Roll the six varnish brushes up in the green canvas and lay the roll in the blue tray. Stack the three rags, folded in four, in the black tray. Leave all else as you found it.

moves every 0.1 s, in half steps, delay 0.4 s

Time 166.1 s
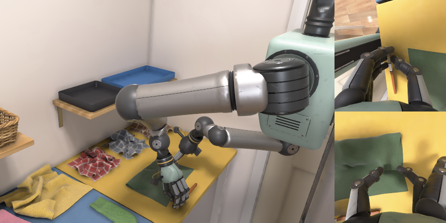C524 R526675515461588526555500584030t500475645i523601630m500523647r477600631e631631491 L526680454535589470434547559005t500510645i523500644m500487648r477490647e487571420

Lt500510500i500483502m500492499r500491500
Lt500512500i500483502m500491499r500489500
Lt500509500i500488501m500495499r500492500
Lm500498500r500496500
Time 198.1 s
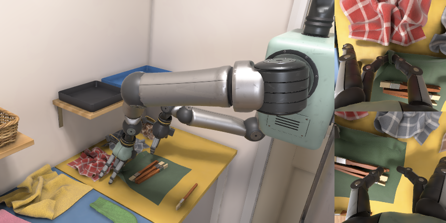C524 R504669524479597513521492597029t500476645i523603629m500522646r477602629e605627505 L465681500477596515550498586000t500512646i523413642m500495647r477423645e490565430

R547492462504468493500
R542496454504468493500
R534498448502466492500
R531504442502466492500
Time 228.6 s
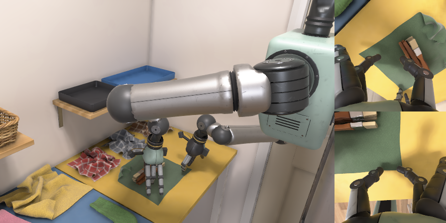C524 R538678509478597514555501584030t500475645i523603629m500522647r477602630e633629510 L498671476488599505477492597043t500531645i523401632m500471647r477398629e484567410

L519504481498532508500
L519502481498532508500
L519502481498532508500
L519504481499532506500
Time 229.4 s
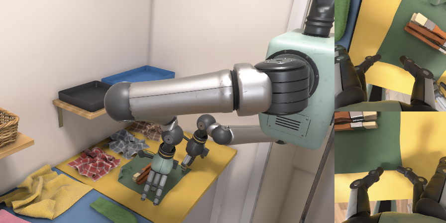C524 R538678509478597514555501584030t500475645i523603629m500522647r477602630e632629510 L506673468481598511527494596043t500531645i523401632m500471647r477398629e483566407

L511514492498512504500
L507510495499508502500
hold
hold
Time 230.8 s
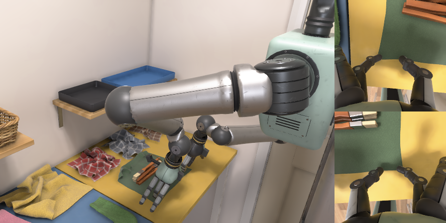C524 R538679509480597515555499584030t500475645i523603629m500522647r477602630e631629511 L510679465479597513547499588035t500528645i523398630m500475647r477398629e484569408

R501508498 L503508499498500499500m500496501
L502506496r500496496
R503504499 Lr500496496
L501504498t500500501r500496496
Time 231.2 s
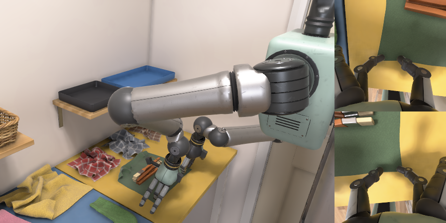C524 R538682509485598515555496584030t500475645i523603629m500522647r477602630e629629512 L510682465480598508548502588027t500525644i523399630m500480646r477399630e485570411

Lr500496496
Lr500496496
Rt500499501 Lr500496496
R503504499501500498500t500500501m500498500 Lt500499501m500502500r500496497
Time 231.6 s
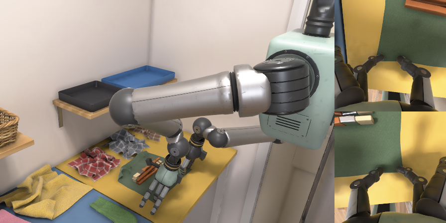C524 R538683509484598515555496583029t500476644i523603629m500522647r477602630e629629510 L510683465480598508548502588030t500525644i523397629m500477647r477401632e485571411

Rt500504501m500495500 Lt500496500m500505500
R503504499 L501504498
R501504498t500504500m500495500 L503504499t500495500m500505500
R501506498t500505500m500495500 L503504499m500505500
R501506498t500505500m500495500 L502504501t500495500m500505500
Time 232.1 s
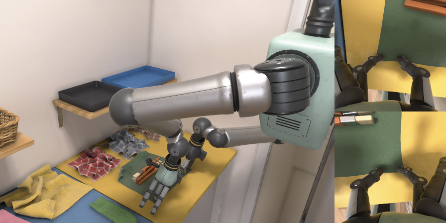C524 R538683509484598515555496583028t500476645i523603629m500522647r477602630e629629510 L510683465481598509548502588028t500524645i523397629m500478647r477400632e485571411

R502504496t500505500m500495500 L502504501t500495500m500505500
R502504496t500505500m500495500 L502504501t500495500m500505500
R501504498t500505500m500495500 L502504501t500495500m500505500
R501504498t500505500m500495500 L503504499t500495500m500506500
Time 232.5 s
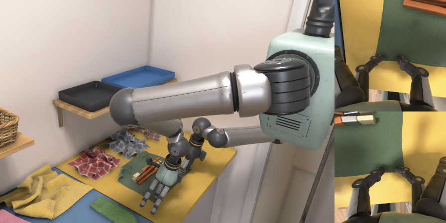C524 R538683508484598514555497583019t500480645i523603629m500516647r477602630e628629510 L511683466481598509548502588019t500521645i523397629m500484647r477398629e485571412

R501504498t500505500m500495500 L503504499m500506500
R499504497t500505500m500495500 L502504501t500495500m500506500
R499504497t500505500m500495500 L502504501t500495500m500506500
R501504498t500504500m500494500 Lm500506499
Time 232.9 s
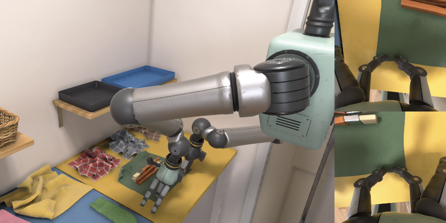C524 R537683507484598515555496584009t500484645i523603629m500510647r477602630e627629510 L511683467481598509548502588010t500517645i523397629m500489647r477397629e485571413

Rt500504500m500494499 L501504498t500495500m500506499
Rt500504500m500495499 Lt500495500m500502499
Rt500505500 Lt500495498i500501501m500509496r500501501
Lt500487494i500504504m500522489r500504503
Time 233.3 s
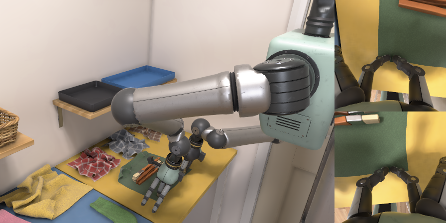C524 R537683507484598515555496583000t500489645i523603629m500505647r477602630e627629510 L512682467480598508548502588001t500513645i523397629m500494648r477397629e486571414

Rt500506500 Lt500480489i500506505m500532480r500506505
Rt500506499 Lt500479489i500506505m500533478r500506505
Rt500507499 Li500506505r500506505
Rt500506497m500490495 Li500506505r500506505
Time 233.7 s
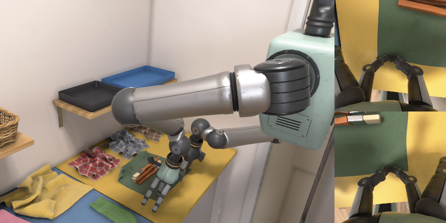C524 R536682506484598515555496584000t500490645i523603629m500504648r477602630e627629511 L512682468480598508548502588000t500511645i523398629m500495648r477398629e486571414

Rt500514493i500495504m500478488r500498502 Li500507505m500529480r500507505
Rt500521488i500494505m500467479r500494505 Lr500507505
Rt500522487i500494505m500465477r500492506 Lr500504503
R504502500i500494505r500493506 L503500499i500505503r500504502
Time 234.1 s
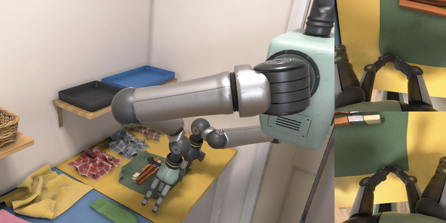C524 R536682506484598515555496584000t500492646i523603629m500505648r477602630e626629511 L511683467480598508547502588000t500508644i523405635m500499646r477405636e486571414

R504500500t500521488i500494505r500494505 L501498498i500506503r500501501
R502494501i500493505r500493504 L501492498
R501488503i500493504 L500486500t500486493i500505503m500526484r500503501
R499482502i500494504r500497502 L499482502t500492496i500505503m500517491r500502501
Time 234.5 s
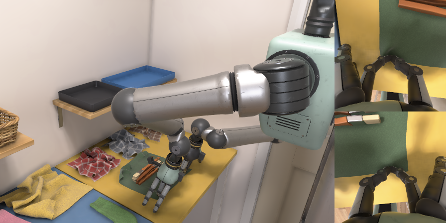C524 R537683507485598515555496583000t500494645i523596634m500504648r477595635e626629511 L512683468480598508548502588000t500508644i523411640m500498647r477412640e486571414

R497478501i500494504r500501499 L499480502i500505502
R495476504i500493504 L496478503t500489495i500502501m500521488r500503501
R495474504t500503499i500499501m500496497r500506496 L494476506t500486494i500501500m500524486
R496478503i500505496r500510493 L495478504t500484492i500501500m500526483
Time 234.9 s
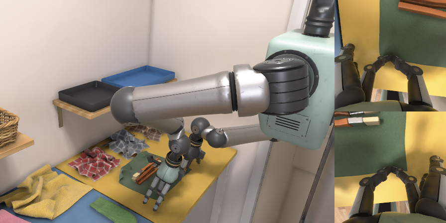C524 R536681507485598515555496583000t500494645i523588640m500504648r477585642e626628514 L511680468480598508548503588000t500509644i523418643m500497647r477415642e485570414

R496484503i500509494m500495497r500512492 L499484502t500482491m500527481r500504502
Rt500506497i500503498m500489494r500506496 L500490500i500502501r500505502
Rt500503498i500496502m500493497r500501499 L500496500t500489494i500507503m500518488r500507503
R503498499t500502499i500498501m500495498r500502499 Lt500496497i500507503m500509494r500507503
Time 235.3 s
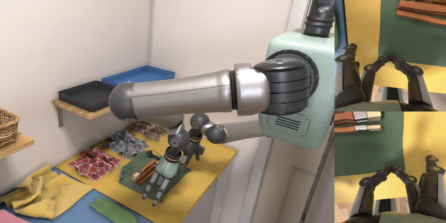C524 R535676508485598515555496583000t500493645i523586642m500506648r477587641e623627519 L510676469480598508548503588000t500509644i523421645m500498647r477418643e484567414

Ri500501499m500495497r500503497 Lt500501499i500504502m500501498r500506502
Rt500503498i500504497m500494497r500502498 Lt500502500i500494497r500496498
Rm500494497 Lt500501500i500488494r500490495
Ri500502499r500498502 Li500487494m500502499r500488495
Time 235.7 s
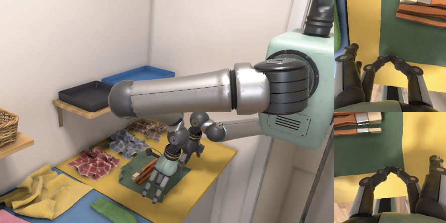C524 R535675508485598515555496583000t500493645i523587641m500506648r477592638e623626520 L510675469480598508547503588000t500509644i523426647m500497646r477424646e484566414

Rt500497500i500504498m500501499r500501500 L501500498t500504500i500488494m500496500r500489495
R503502499498500499500t500485501i500508495m500513500r500505496 L502502496t500513501i500487492m500484502r500487492
R506504501496500498500t500477500i500510492m500522500r500506495 L501504494499500497500t500520501i500487491m500476501r500487491
R509506500496500498500t500479500i500508493m500521500r500504496 L501506494500502496500t500518501i500487490m500478501r500487491
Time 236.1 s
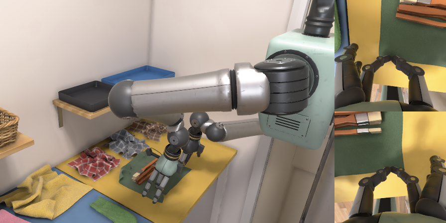C524 R535675508485598515555496583000t500493644i523590638m500506647r477594636e623626520 L510675469480598508548503588000t500511644i523418643m500496646r477418643e484566414

R507508499496500498500r500505496 L501506494500502496500t500512500i500490492r500490492
R507508499i500502498 L502506492500502496500t500505500m500494500
R509506500496500500500t500497500m500502500r500503497 L502508492
R508506502t500499500r500504496 L502508492499502497500
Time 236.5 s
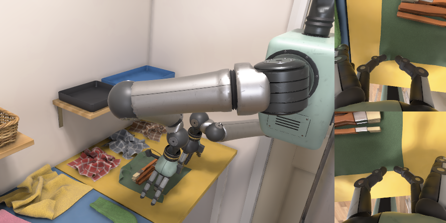C524 R536676509486598513555496584023t500479645i523599633m500520647r477596635e623627519 L509676468482598507548502588025t500523645i523405635m500480647r477405635e484566413

R506506501496500498500i500505495 L503506495500502496500m500500499
R506508501496500498500t500501500m500499500r500504497 L501506494500502496500t500499500
R507508499496500498500 L501508494m500501499
R506510501 L501510494499500497500m500501500
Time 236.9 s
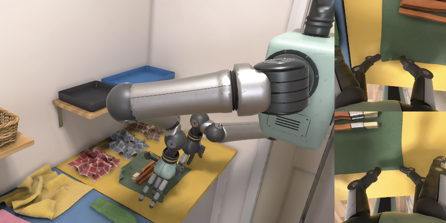C524 R537678509487599510555499584042t500469645i523597634m500529647r477599632e626628514 L510678467485599508549501587042t500531645i523398629m500471647r477398629e484567410

R504512500 L502512496
R503512499 L503512499
R503512499500500500500 L503512499
R503510499 L500510500
